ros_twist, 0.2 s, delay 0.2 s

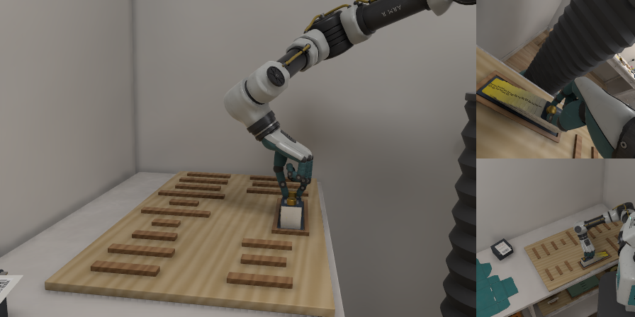R 203 -449 88, -1 1 -100, -56 83 2, 5, tips 14 32 125, 17 60 126, 6 44 71, -10 40 63, -21 40 57. Base. Camera 970 73 341, -73 -65 -20, -67 74 2

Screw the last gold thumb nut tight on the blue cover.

twist: {linear: {x: 0.000, y: 0.000, z: 0.000}, angular: {x: 0.00, y: 0.00, z: 0.00}}
gripper: {position: 0.012}
thumb: {thumb_x: -0.008, thumb_y: -0.013, thumb_z: 0.005}
index: {index_x: 0.010, index_y: 0.014, index_z: 0.000}
middle: {middle_x: 0.000, middle_y: 0.000, middle_z: 0.000}
ring: {ring_x: 0.000, ring_y: 0.000, ring_z: 0.000}
little: {little_x: 0.000, little_y: 0.000, little_z: 0.000}
cmd_vel: {linear: {x: 0.000, y: 0.000}, angular: {z: 0.00}}
